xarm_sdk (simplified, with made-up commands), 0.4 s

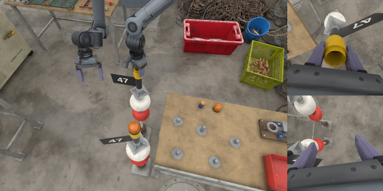R 410 -300 1111, 43 4 -90, 10 -100 0, 94. L 365 -55 1110, 0 0 -100, -74 -67 0, 50. Base. Camera 932 -14 1808, -51 -1 -86, 0 100 -1
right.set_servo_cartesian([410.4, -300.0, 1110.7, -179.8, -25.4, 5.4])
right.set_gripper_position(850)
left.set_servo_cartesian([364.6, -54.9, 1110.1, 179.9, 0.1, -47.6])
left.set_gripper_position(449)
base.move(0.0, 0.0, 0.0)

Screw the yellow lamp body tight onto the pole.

right.set_servo_cartesian([410.2, -299.6, 1110.4, -179.8, -25.4, 5.4])
left.set_servo_cartesian([364.0, -54.0, 1113.0, 180.0, -0.2, -92.8])
left.set_gripper_position(395)
